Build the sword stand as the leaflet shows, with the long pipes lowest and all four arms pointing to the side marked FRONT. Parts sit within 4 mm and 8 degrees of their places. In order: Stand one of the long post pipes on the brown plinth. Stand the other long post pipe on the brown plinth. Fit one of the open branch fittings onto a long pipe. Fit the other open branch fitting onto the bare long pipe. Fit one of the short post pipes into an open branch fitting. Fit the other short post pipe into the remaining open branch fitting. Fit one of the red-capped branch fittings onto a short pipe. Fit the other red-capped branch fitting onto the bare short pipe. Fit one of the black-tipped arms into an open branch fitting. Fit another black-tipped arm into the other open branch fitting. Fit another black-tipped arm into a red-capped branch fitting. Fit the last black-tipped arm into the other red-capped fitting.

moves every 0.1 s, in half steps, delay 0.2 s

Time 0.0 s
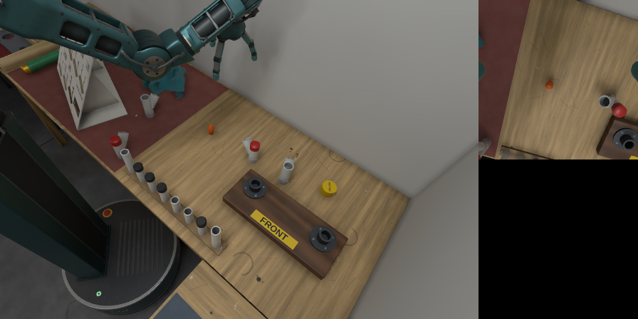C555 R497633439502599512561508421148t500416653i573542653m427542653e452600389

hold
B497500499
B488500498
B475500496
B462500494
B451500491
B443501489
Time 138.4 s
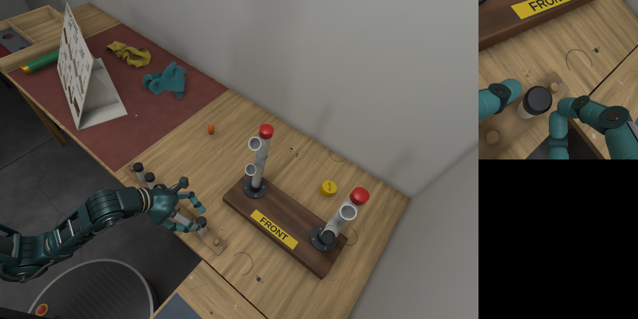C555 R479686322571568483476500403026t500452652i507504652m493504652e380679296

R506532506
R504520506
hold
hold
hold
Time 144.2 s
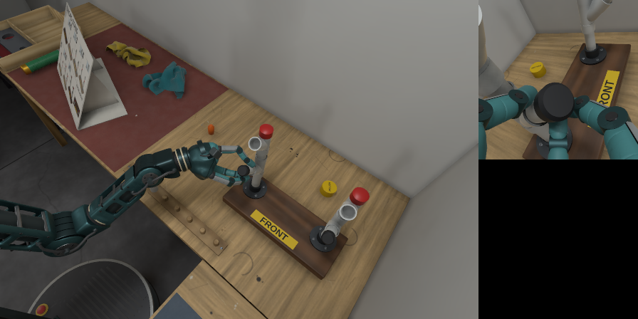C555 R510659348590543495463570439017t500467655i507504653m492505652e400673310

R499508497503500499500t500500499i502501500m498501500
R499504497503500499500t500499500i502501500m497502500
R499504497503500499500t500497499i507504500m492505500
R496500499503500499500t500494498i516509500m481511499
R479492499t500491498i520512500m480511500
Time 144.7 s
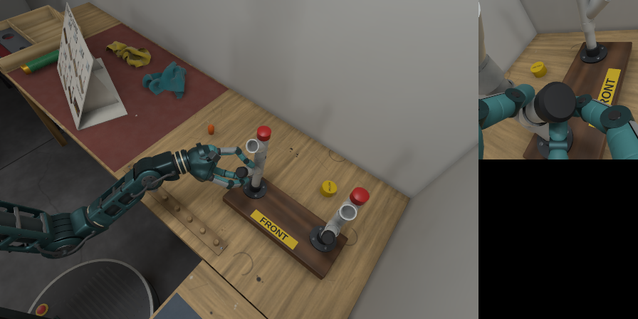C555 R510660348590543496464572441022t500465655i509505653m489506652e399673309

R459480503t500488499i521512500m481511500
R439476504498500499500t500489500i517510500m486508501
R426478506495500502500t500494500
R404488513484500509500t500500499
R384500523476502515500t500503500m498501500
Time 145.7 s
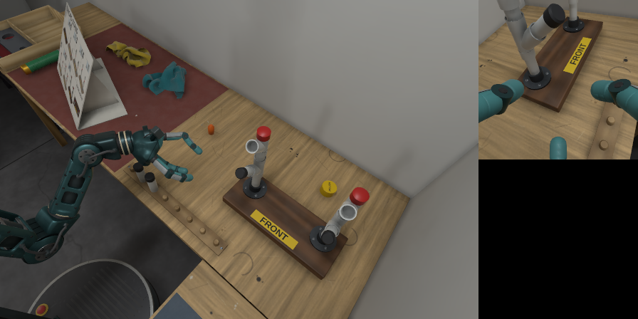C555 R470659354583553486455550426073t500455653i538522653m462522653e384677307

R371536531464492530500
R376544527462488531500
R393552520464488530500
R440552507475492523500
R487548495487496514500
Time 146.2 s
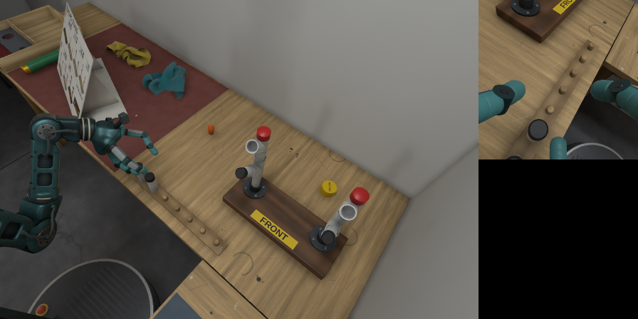C555 R437669360570565472454512412072t500455653i538522653m462522653e377677312

R507530492
R505512498
hold
R499500502
Rt500496500i490494500m510494500
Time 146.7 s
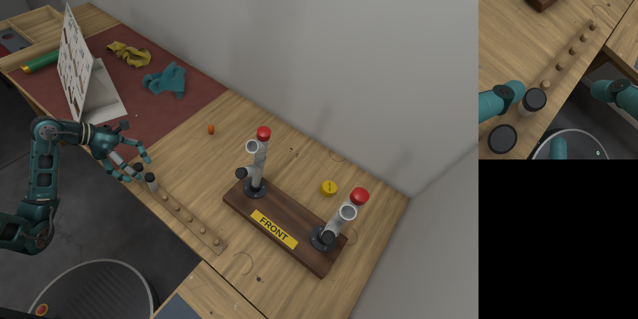C555 R433677360566568468456500410072t500455653i538522653m462522653e376677311

Ri493496503m507496503
Rt500497500i493496503m507496503
Ri493496502m507496502
Ri492495501m509495501
Ri490494500m510494500
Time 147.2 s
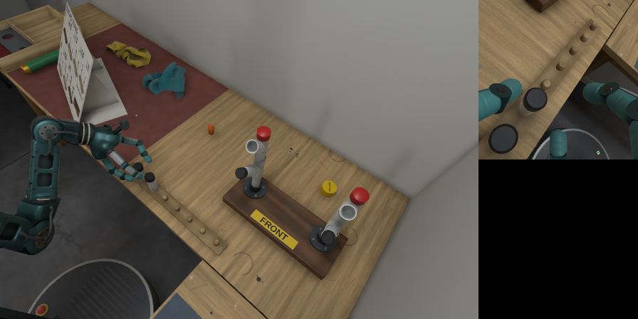C555 R433677360566569468456500410063t500452653i531518655m469518655e376677311

Ri490494499m511494499
Ri489494498m512493498
Ri489493497m512493497
Ri489493497m512493496
Ri491495497
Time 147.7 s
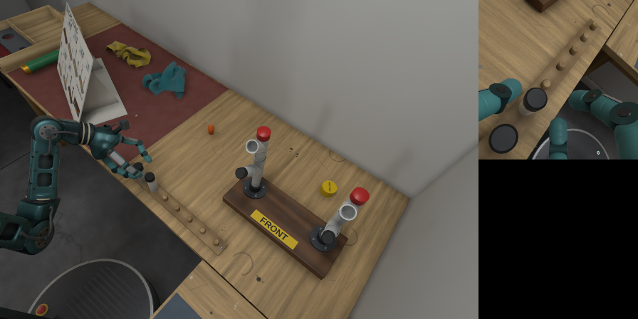C555 R433677360566569468456500410040t500452653i517510655m484509655e376677311

hold
Ri497498499
R501504498
R506518496498500499500
R511536493
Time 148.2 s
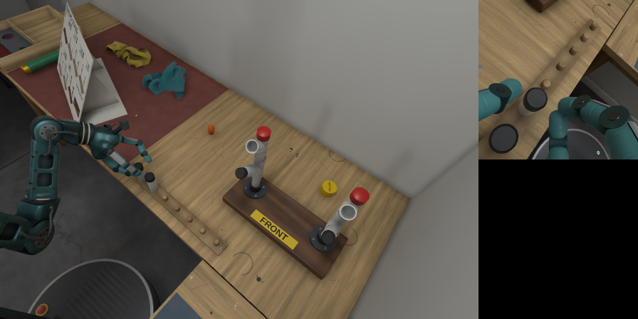C555 R433677360566569468456500410027t500452653i508504652m493504652e376677311

R513550494
R511554493
R508552496
R505546498
R506540500
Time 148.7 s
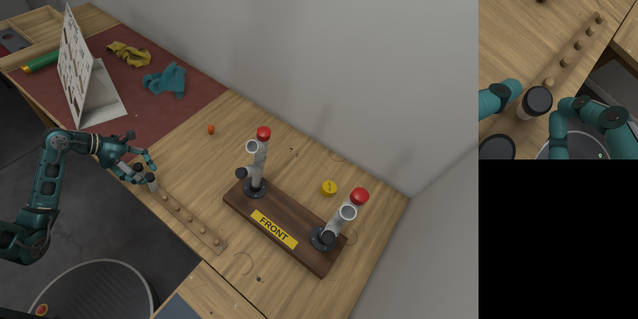C555 R435687358566568467456500410027t500452653i507504652m493504652e375678305

R507532505
R507518505
hold
R500500500
hold
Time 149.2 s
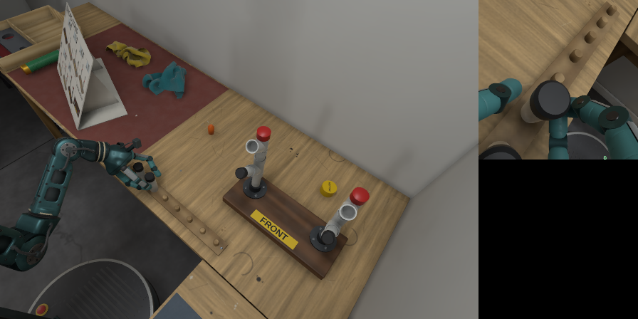C555 R437695359566568467456500410027t500452653i507504652m493504652e375679302

Rt500511500
Rt500516501
Rt500516500
Rt500516499
Rt500517498m502499499
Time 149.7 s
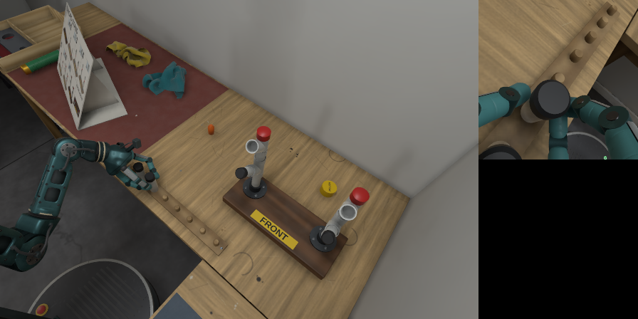C555 R437695359566568468456500410019t500463653i507504652m493504652e375679302

Rt500518497i497498499m504498498
Rt500521495i496497498m506496497
Rt500525491i494496496m508495496
Rt500527489i492495494m510494494
Ri491495493m513493492
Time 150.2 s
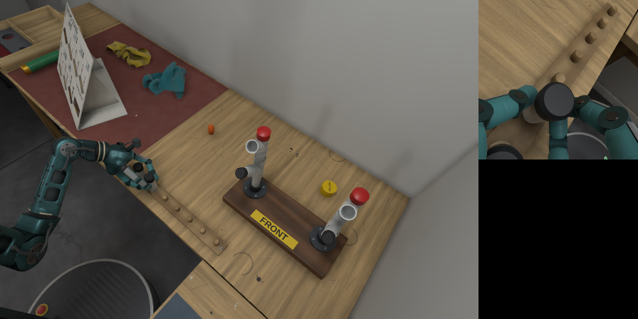C555 R437695359566568468456500410017t500468655i508504653m492505652e375679302

hold
hold
R499480497
R501460498
R506438496501500498500
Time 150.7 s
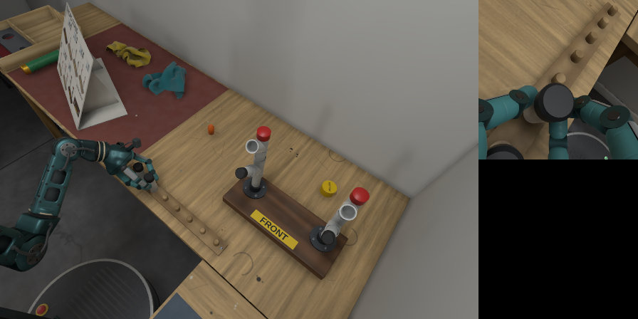C555 R437695359566568468456500410016t500468655i507504651m492504652e375679302

R513428492503502497500
R532412486511504493500t500514494i497498500m504498498
R552402480517506489500t500520491i496498500m506497497
R567400473522508486500t500525490i494497500m508496496
R577404468525510483500t500527489i492496498m510494495
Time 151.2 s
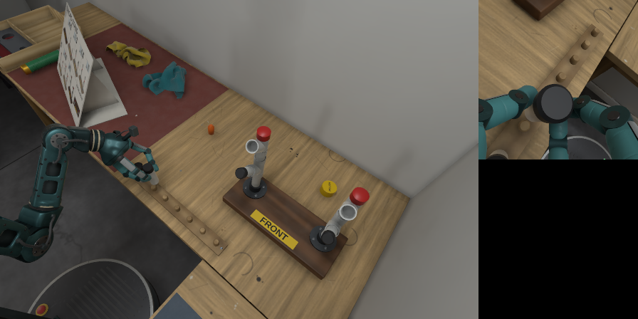C555 R441677357568568471455506411017t500468655i507504652m492505652e377678307

R582408465528512480500t500527488i491495495m513493493
R583410463529510478500i491495494m514492492
R583410463528508476500
R585412464528508476500
R585414462528508476500
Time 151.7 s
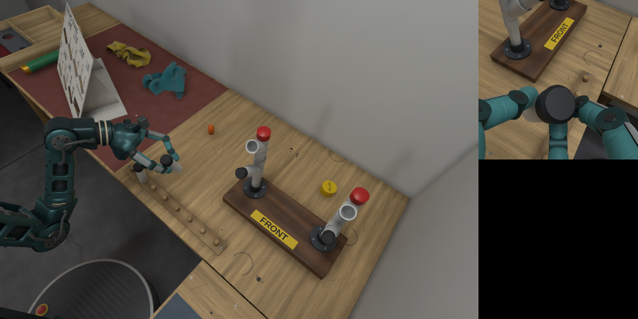C555 R462652348576562480451534420016t500469654i507504653m492505653e386676313

R587416463527506478500
R588418465525502477500
R592422468523500476500
R596436479522500478500
R594454491519500481500
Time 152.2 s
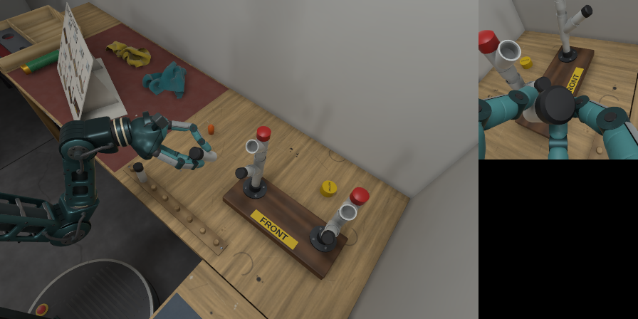C555 R485630340586550490457561433016t500469654i507504653m492505653e401671316

R574484507513498488500
R547510517506498494500
R520516515
R504508508501500498500
hold
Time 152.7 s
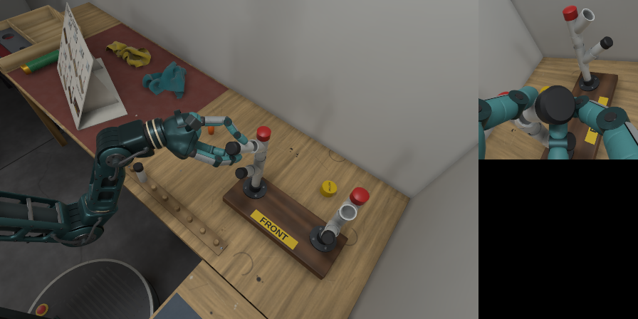C555 R504624339591541495464573441016t500469654i507504653m492505653e411667314

hold
R503502503498498506500
R508504507497494509500
R511506510497494509500
R511510510
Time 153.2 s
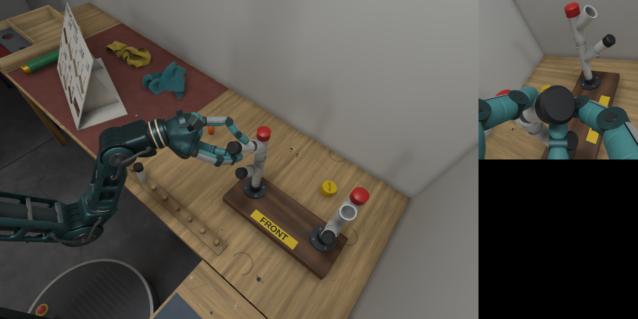C555 R504624340590542496464572441016t500469654i507504653m492505653e411667314

R509512512
R507514511
R504508508
hold
hold
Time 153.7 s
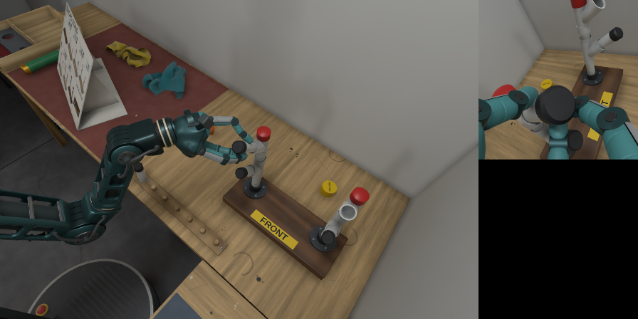C555 R506627343589545498463570439016t500469654i507504653m492505653e413666315

hold
R509504510497500501500
R516510520494500504500
R520512526494500504500
R519510524494500504500
R512504515
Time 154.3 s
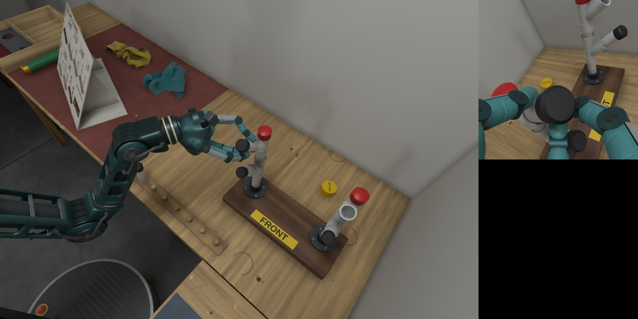C555 R509629346588547496461568437016t500469654i507504653m492505653e414665316

hold
R500502500
hold
Rt500506499i499499498m502499499
R499504497503500499500t500502500i499500500m501500500
R497506497t500500499i501500500m499500500
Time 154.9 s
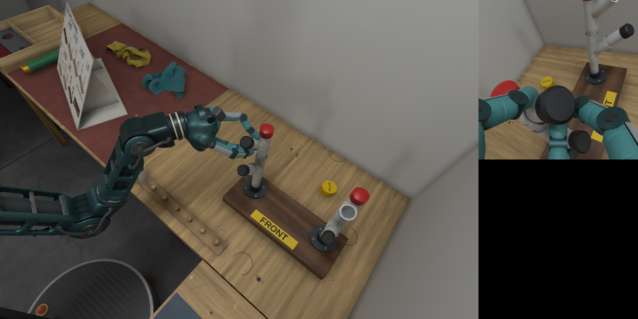C555 R511630348588548496461566436016t500469654i507504653m492505653e415663318

R496506494503500497500t500500499m499501500
R494508494506500496500t500500499i502501500m498501500
R494508492506500496500t500499500i502501500m497501500
R494506494506500496500t500497500i506504500m493504500
R494506494506500496500t500492499i515508500m482510499
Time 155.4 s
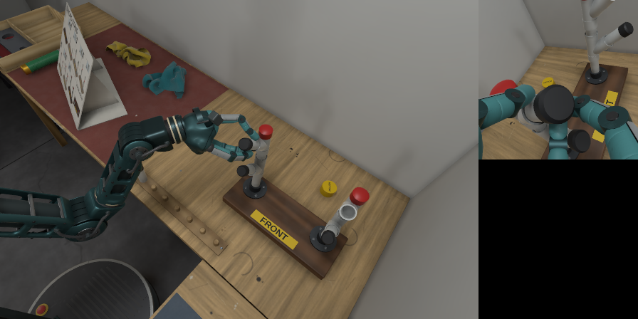C555 R510631347589546497462569438021t500465654i509505653m490506653e413665316

R493502495504500495500t500489498i521512499m479512499
R480494497t500486499i522513500m480512500
R462482499t500488499i517510499m485509500
R446478502499498502500t500494500
R435482503498494506500t500500499
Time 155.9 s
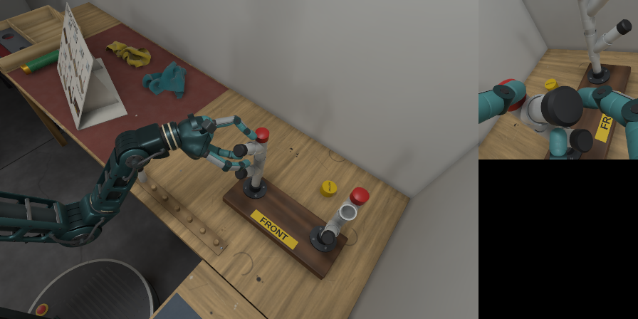C555 R507631346590543499465572441059t500454653i528516653m470517652e410668314

R419500508490478516500t500503500i502501500m499501500
R404522515481460523500t500504500
R405540518472444526500t500505500
R412552520464434525500t500505500
R419558518459428520500t500504500
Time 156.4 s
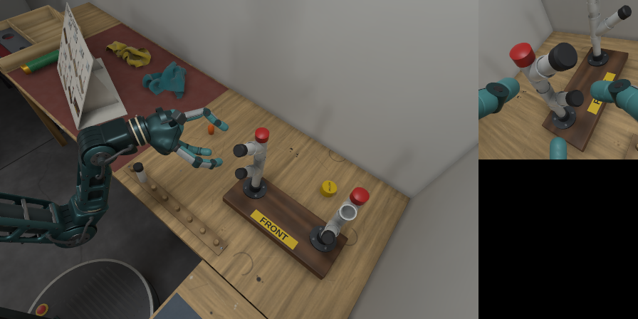C555 R489630348586551509468565431075t500450652i538522652m462522652e406670313

R422560517459426513500
R420560517463424504500
R416562517466422499500
R408564514471422492500
R402566512477422488500
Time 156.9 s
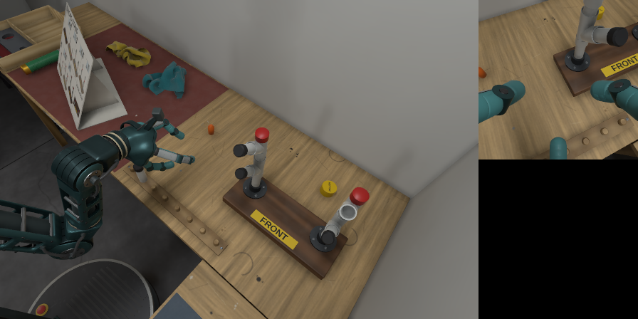C555 R469643353566568532506537407072t500455652i538522652m462522652e406671307

R395570514484424486500
R397572517489430483500
R405576524490444480500
R422576530493458478500
R455564531495474483500
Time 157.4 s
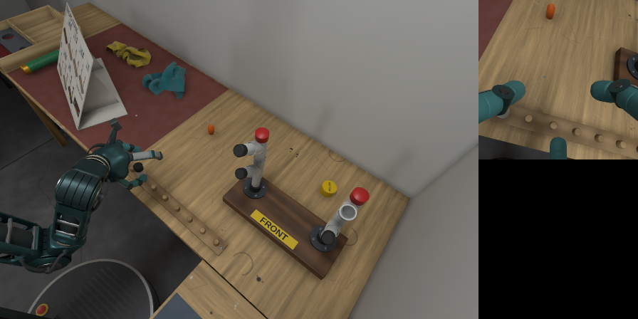C555 R441662358543571556571512431072t500455652i538522652m462522652e392677300

R488546528
R504524518
R504510508500500500500
R502500501
hold
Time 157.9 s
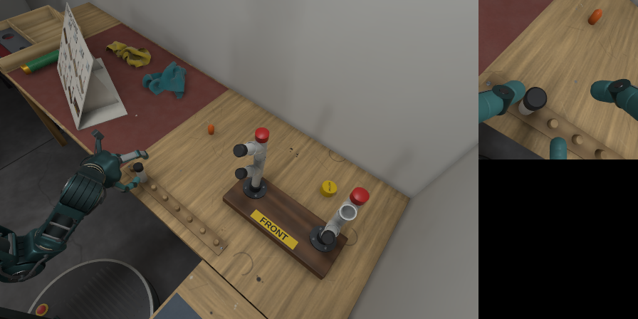C555 R430676365539568562585500447072t500455652i538522652m462522652e378679296

hold
hold
Rt500496500i491495502m508495502
Ri493496503m507496503
Rt500497500i493496502m507496502
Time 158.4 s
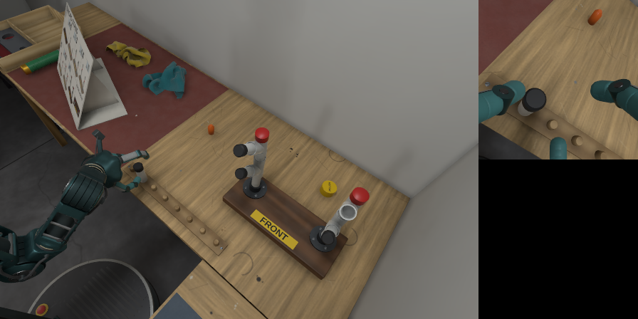C555 R431676365539568562585500447072t500455652i538522652m462522652e378679296

Ri493496502m507496502
Ri492495501m508495501
Ri491495500m509495500
Ri489494499m510494499
Ri489494498m511494498
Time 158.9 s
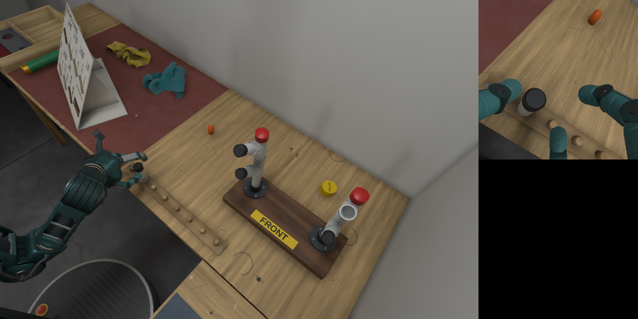C555 R431676365539568562585500447056t500452652i526515656m473515656e378679296

Ri489494498m511494498
Ri489493497m511494497
Ri490494497m510494497
hold
R500504500
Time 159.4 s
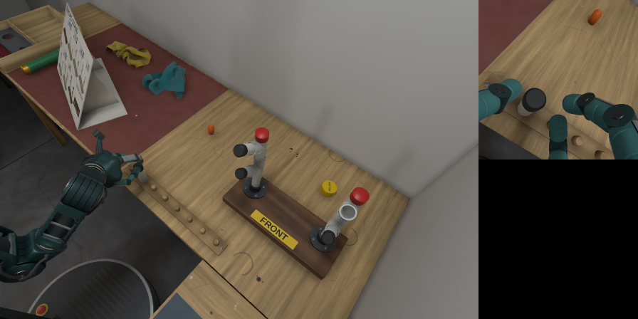C555 R431676365539568562585500447034t500452652i512507654m487507653e378679296

R502520505
R505538510i499499499
R507550511
R506554508500498500500
R504552508
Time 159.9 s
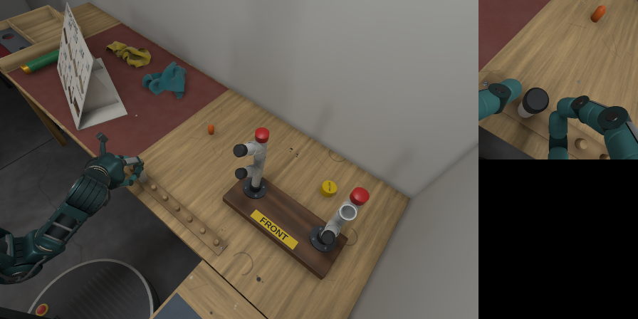C555 R431681366539568562585500447026t500452652i507504652m493504652e376679295

R504546508
R500540506
R495532507
R496518505
hold
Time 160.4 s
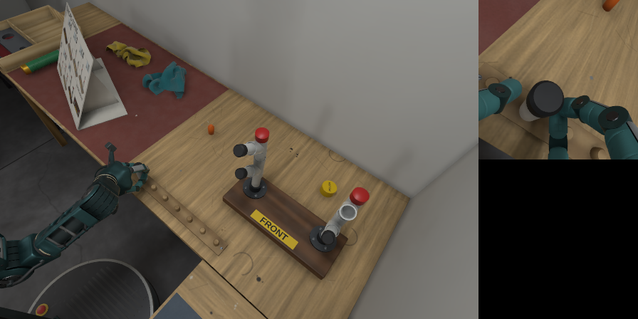C555 R432694368538568562585500448026t500452652i507504652m493504652e372679293

R500502500
hold
Rt500511500
Rt500515501
Rt500515501
Rt500515500
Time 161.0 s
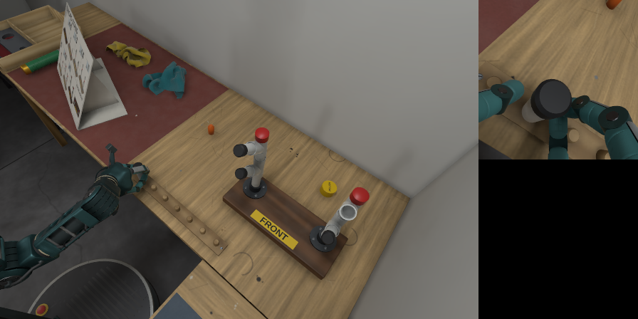C555 R432695369538568562585500448023t500458653i507504652m493504652e371679292

Rt500516499
Rt500518497i497498498m503498498
Rt500521494i495497497m506497497
Rt500526491i493496497m508495496
Rt500527489i491495495m510494494
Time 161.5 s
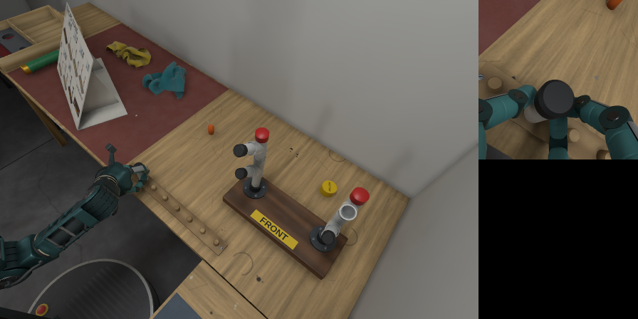C555 R431695369538568563585500448017t500467655i508504652m492505652e371679292

Ri489494494m512493493
Rt500527489i488493493m513492492
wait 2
R502478501
R502454501
R508434496500504500500
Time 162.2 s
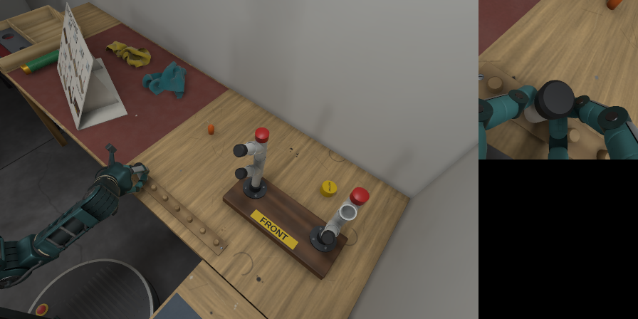C555 R431695369538568562585501448016t500468655i507504652m492504652e371679292

R517424489502510501500
R538412475504522501500t500515494i497499498m504498498
R558406461508534503500t500522491i496498497m505497497
R576410446512544502500t500526490i495497496m507496496
R587420439516548503500t500527489i493496494m510494494
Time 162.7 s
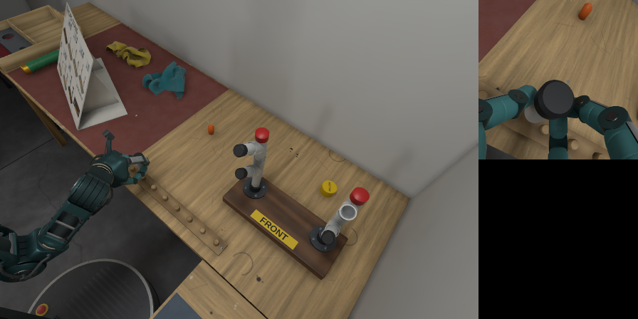C555 R437676365544567559579502439017t500468655i508504652m492505652e378679296

R592428437518550504500i491495494m512493493
R595432434520550505500t500527488i489494493m514492491
R596438432520548503500
R598442431521548501500
R600444431523546500500
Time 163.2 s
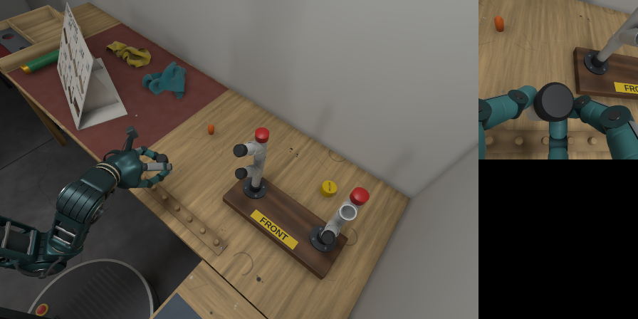C555 R461656348564562546546516413016t500468654i507504651m492505652e392677298

R600444431525546500500
R598444431525544500500
R599446429524542498500
R601448429525538496500
R601448429525538496500
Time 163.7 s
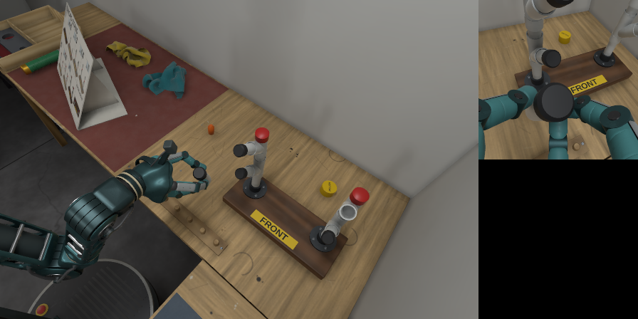C555 R487641330578555529509536407016t500468654i507504651m492504652e406672295

R601448429525536496500
R602448432525536496500
R604450433524534493500
R606454433522534493500
R611460437522532491500
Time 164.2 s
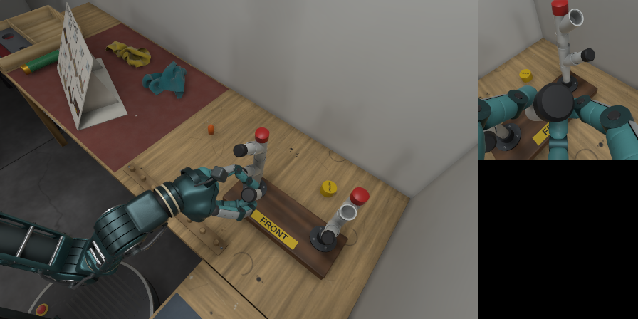C555 R513628311587548514482556419016t500468654i507504651m492504652e420664291

R615466445522530491500
R618482461518528491500
R614500478513524492500
R588520503508516494500
R553528518503508497500
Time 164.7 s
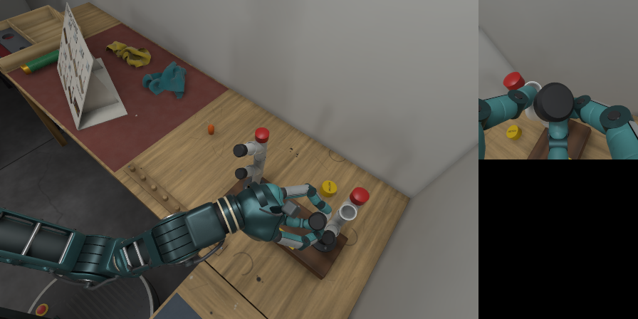C555 R540619297591542500468570437016t500468654i507504651m492504652e434653289

R523522519
hold
hold
hold
R504508506503496503500
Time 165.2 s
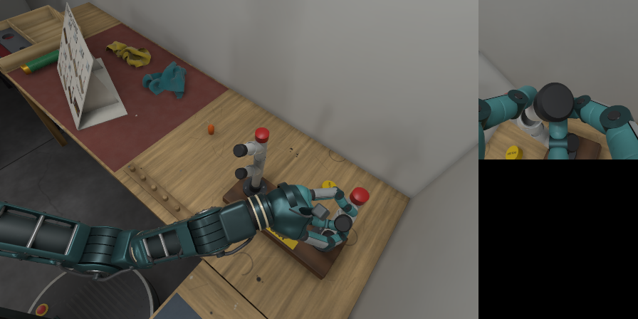C555 R553623298592540495465574442016t500468654i507504651m492504652e438649292

R507514511504492506500
R508516513504492506500
R509516512
R511516512
R510514514500498500500
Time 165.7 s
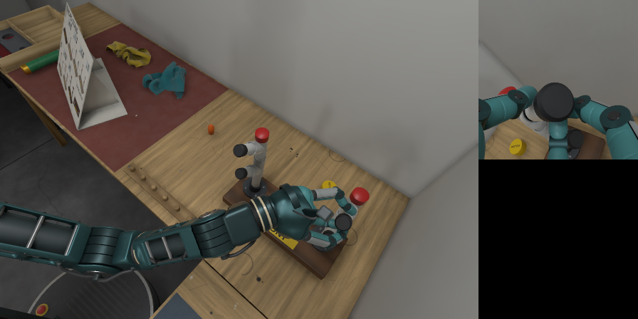C555 R554626300590543500465574442016t500468654i507504651m492504652e439648292

hold
R501502503
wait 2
R507506509499500502500
R517510519497500503500
R523510525494498504500
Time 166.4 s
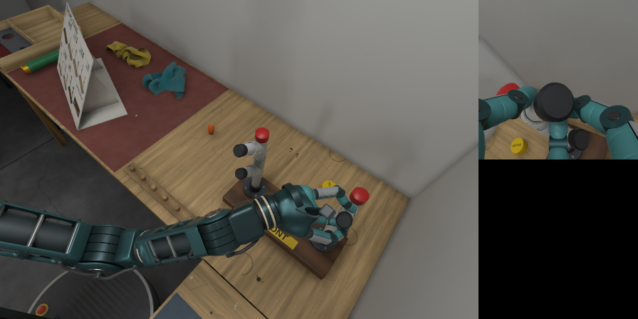C555 R556628303590543501466574442016t500468654i507504651m492504652e439647292

R522508522496498505500
R512506515497500503500
hold
R499504502499500502500
hold
